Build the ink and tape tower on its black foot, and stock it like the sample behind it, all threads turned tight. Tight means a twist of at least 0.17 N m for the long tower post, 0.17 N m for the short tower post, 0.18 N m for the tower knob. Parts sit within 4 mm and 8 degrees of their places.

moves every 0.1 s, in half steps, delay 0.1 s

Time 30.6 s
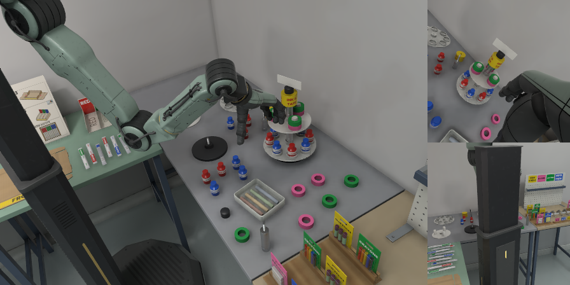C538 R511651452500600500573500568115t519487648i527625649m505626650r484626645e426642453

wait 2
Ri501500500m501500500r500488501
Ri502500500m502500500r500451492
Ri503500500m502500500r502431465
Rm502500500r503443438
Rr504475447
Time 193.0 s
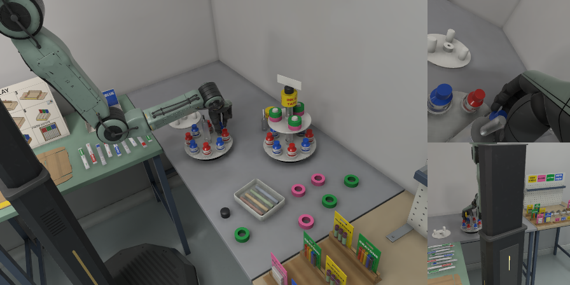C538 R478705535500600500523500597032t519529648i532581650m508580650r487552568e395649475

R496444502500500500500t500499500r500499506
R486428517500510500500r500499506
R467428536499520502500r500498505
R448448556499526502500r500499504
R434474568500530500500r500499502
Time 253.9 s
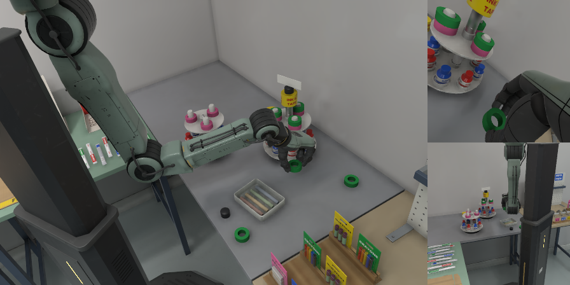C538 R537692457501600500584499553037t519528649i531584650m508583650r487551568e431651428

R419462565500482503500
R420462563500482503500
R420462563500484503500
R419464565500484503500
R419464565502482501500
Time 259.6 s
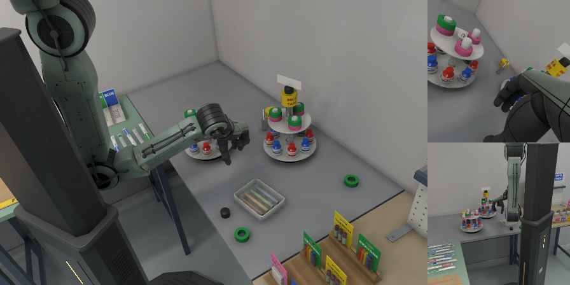C538 R491684463500600502544498590057t519518649i530594650m508594650r487548580e400651425

R517542404497504500500
R511542402497504500500
R507540404
R503542404497504500500
R497542402497504500500
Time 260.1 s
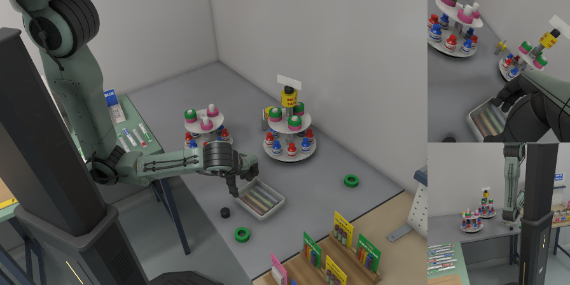C538 R494695437500600501547499588057t519518649i530594650m508594650r487548580e402651430

R493542404497504500500
R489540409
R484538420496502502500
R485530438496502502500
R493516468
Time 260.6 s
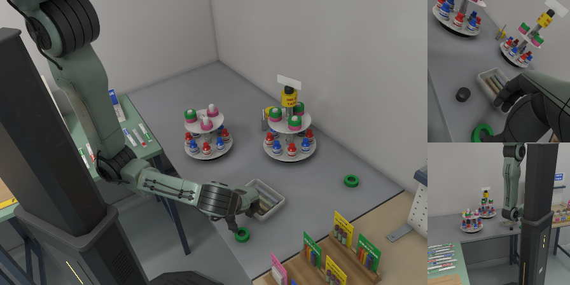C538 R491707411500600501550499586057t519518649i530594650m508594650r487548580e409652430

R499506492497500500500
hold
hold
R500516503
R502534504
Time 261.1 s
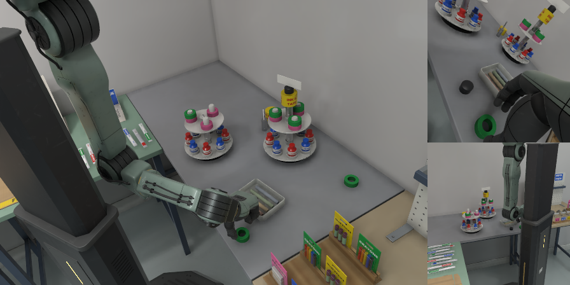C538 R491708410500600500550500586057t519518649i530594650m508594650r487548580e409652430

R500538503
R502534501
R500528500
R500522500
R498512499
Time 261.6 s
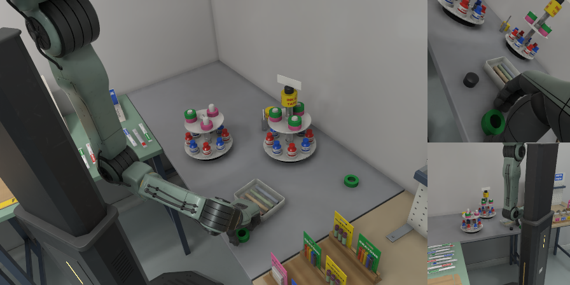C538 R491717411500600500550500586057t519518649i530594650m508594650r487548580e410652430

hold
R500500500
hold
Rt500502500i500498500m500498500
Rt500505500i500495500m500495500
Rt500505500i500495500m500495500
Rt500505500i500495500m500495500
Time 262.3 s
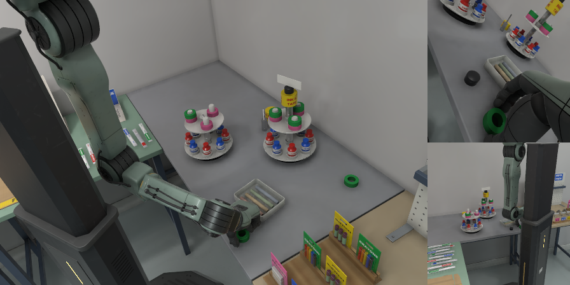C538 R491718411500600500550500586053t519520649i530592650m508592650r487548580e410652430

Rt500504500i500495500m500495500
Rt500504500i500495500m500495500
Rt500504500i500495500m500495500
Rt500499500i500498500m501500500
Rt501507499i500497499m500497499r500500499
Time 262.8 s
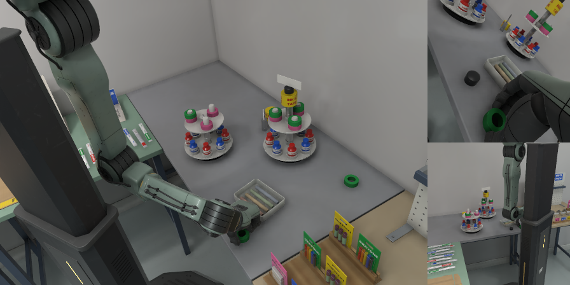C538 R491718411500600500550500586041t519525649i530584650m508585650r487548580e410652430

Rt501515497i499494499m500494498r500500496
R502494501t502521495i499492498m499491497
R503468507i499491498r500500496
R507440517t501519496i499489498m500489497r500500497
R517434544r500500497
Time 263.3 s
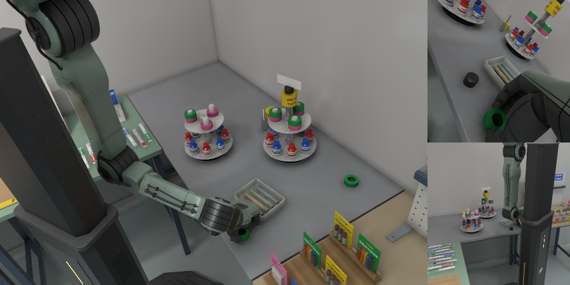C538 R491715411500600500550500586038t520527648i531584650m508584650r487549575e409652430

R526438573500502500500r500501497
R526442590
R523446595502502501500r500501497
R517450596503502500500
R512452600503502500500r500501497
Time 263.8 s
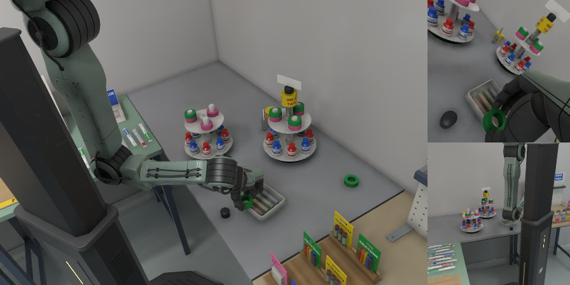C538 R497698430499600499552501586038t519527649i531583650m508584650r487550571e406652430

R504452601503502500500
R497454601503502500500
R489454601t502520496r500501499
R484456602503502500500
R478458600
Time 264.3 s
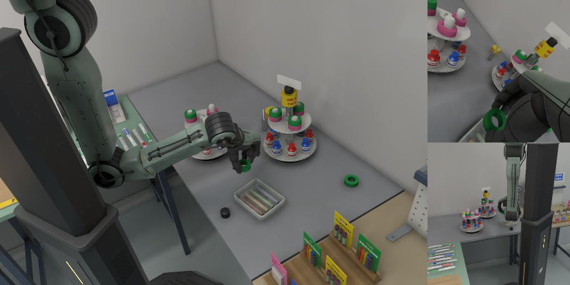C538 R497685457499600499553501585038t519527649i531583650m508584650r487551568e404652427

R472458598503502500500
R464460595
R459462591503502500500
R453466587
R449470582502502501500
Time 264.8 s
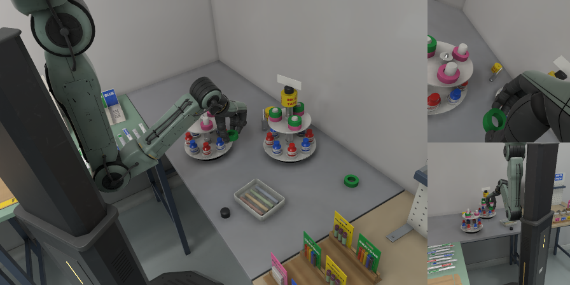C538 R489674484500600499555501584038t519527649i531583650m508584650r487552567e406652423

R444474578502502501500
R438476576
R437488568502502501500
R440506556
R457512536
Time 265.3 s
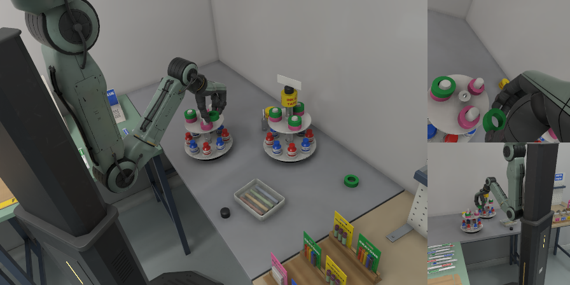C538 R473667505500600499557501582038t519527649i531583650m508584650r487552567e410652422

R482508514
R498502503
hold
hold
R497518500
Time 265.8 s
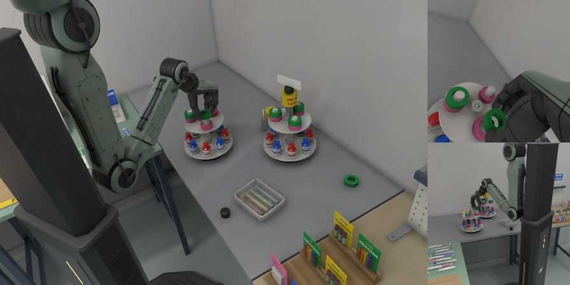C538 R468669510500600500557500582038t519527649i531583650m508584650r487552567e410652421

R496536502
R497538500
R500528500
R500516500
Rt503520495
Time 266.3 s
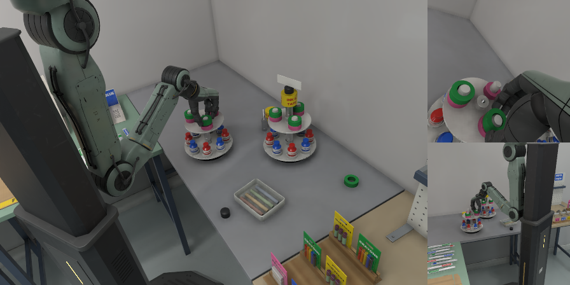C538 R467676510499600500557500582038t519527649i531583650m508584650r487552567e408652418

hold
hold
R500500500500502500500t502515497i499493498m500493498
Rt500505499i500497499m500498499
Rt499500500i500501500m500501500
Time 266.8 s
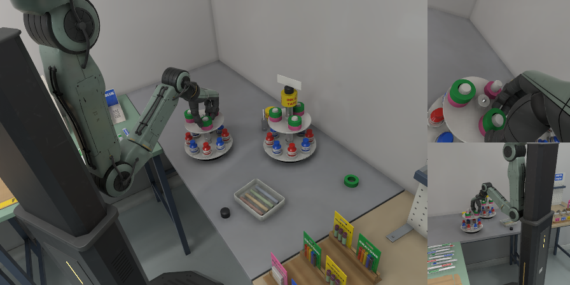C538 R467677510500600500557500582038t520527649i531583650m508584650r487552567e407651418

Rt500499500
Ri500501500m500501500
Rt500499500i500501500m500501500
Rt500498500i500503500m500503500
R501494498t500494500i500507500m500506500r500499504
R507472490t500493500i500508500m500507500r500499506
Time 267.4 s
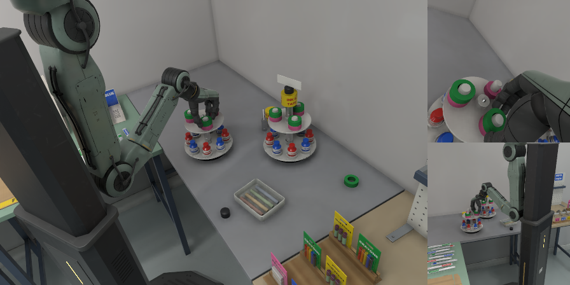C538 R467677510500600500557500582044t520524649i531586650m508587650r487552567e407651418

R515452479t500496500r500499506
R537464452500510500500r500499506
R558488426498520499500r500499506
R572506416498524499500r500499505
R577514420500526500500r500499503
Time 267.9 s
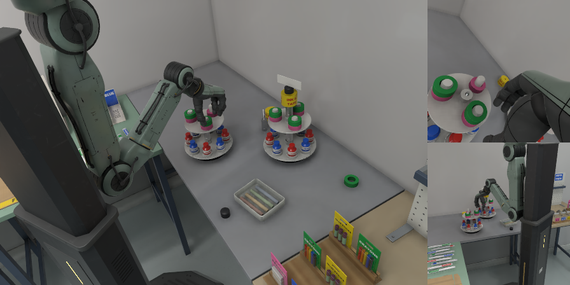C538 R475669500500600500563500578057t520518649i531594650m508593650r487549577e406651419

R581518425498526499500
R584522427498526499500
R586524431498526499500
R590524436498526499500
R592526440498526499500
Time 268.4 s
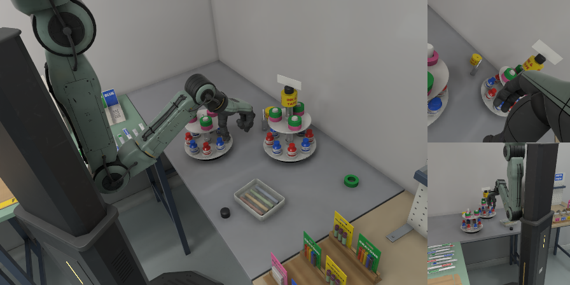C538 R497674480499600501580500561057t520518649i531594650m508594650r487548580e406652423

R594528444498526499500
R598528449497526498500
R597530454497526498500
R599530458498526499500
R601532462498526499500
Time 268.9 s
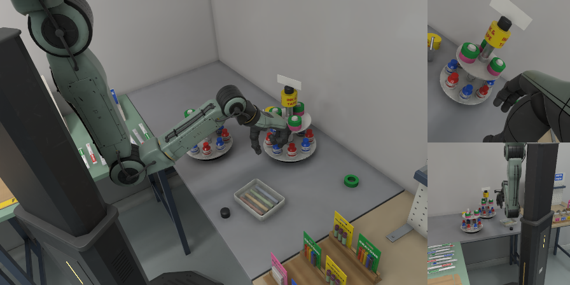C538 R523681465499600500592501540057t520518649i531594650m508594650r487548580e419652428

R602532467500526497500
R604532471500526497500
R603532476500526497500
R604534481500526497500
R602536485497526498500
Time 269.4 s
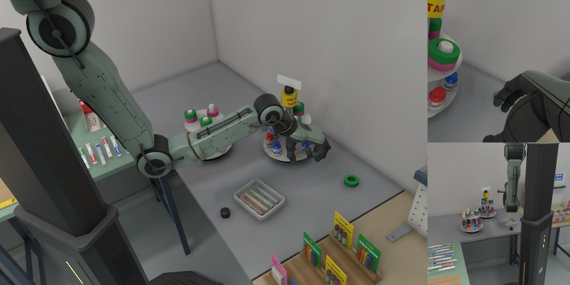C538 R550690456499600501599501517057t520518649i531594650m508594650r487548580e439649431

R600536491497524498500
R591534496500522497500
R583532501500522497500
R572534502500520497500
R561538504500516497500
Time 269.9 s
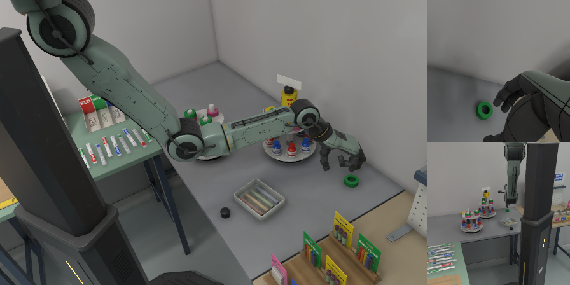C538 R578700453499600500600501493057t520518649i531594650m508594650r487548580e466637436

R550540506500514497500
R531526505500510497500
hold
R499502502
hold
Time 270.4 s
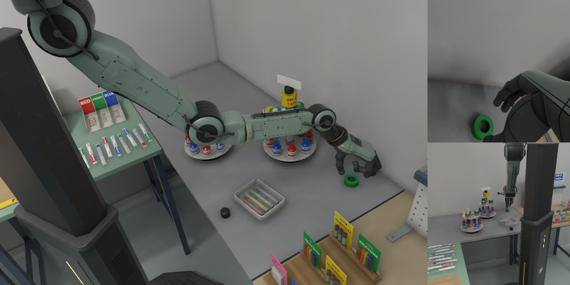C538 R587707454499600500599501484057t520518649i531594650m508594650r487548580e474632438

hold
R499504504
R499508509
R497516508
R498524503
